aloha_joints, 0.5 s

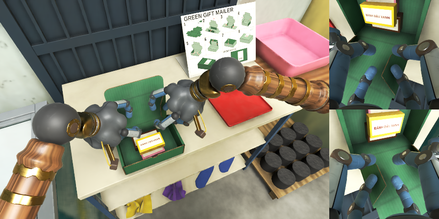R joints 48 54 -85 116 44 -75 24, 715 -55 990, 47 36 -81, 66 48 59, 52, tips 0 -36 178, 36 0 179, 0 36 179, -32 -3 178. L joints 49 54 -78 106 62 -73 -9, 739 77 991, 31 -49 -81, -45 67 -59, 52, tips 0 35 179, 36 0 179, 0 -36 179, -32 3 177. Torso joints 393. Base. Camera 362 152 1530, 53 -32 -78, -53 -85 0
[0.849, 0.938, -1.369, 1.850, 1.086, -1.275, -0.150, 0.27, 0.000, 0.035, 0.179, 0.036, 0.000, 0.179, 0.000, -0.036, 0.179, -0.032, 0.003, 0.177, 0.845, 0.947, -1.489, 2.024, 0.775, -1.311, 0.420, 0.27, 0.000, -0.036, 0.178, 0.036, 0.000, 0.179, 0.000, 0.036, 0.179, -0.032, -0.003, 0.178, 0.393, 0.000, 0.000, 0.000]

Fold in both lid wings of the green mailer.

[0.846, 0.939, -1.366, 1.843, 1.101, -1.275, -0.168, 0.27, 0.000, 0.036, 0.179, 0.036, 0.000, 0.179, 0.000, -0.036, 0.179, -0.033, -0.003, 0.178, 0.847, 0.947, -1.487, 2.019, 0.789, -1.301, 0.402, 0.27, 0.000, -0.036, 0.179, 0.036, 0.000, 0.179, 0.000, 0.036, 0.179, -0.033, 0.003, 0.178, 0.393, 0.000, 0.000, 0.000]
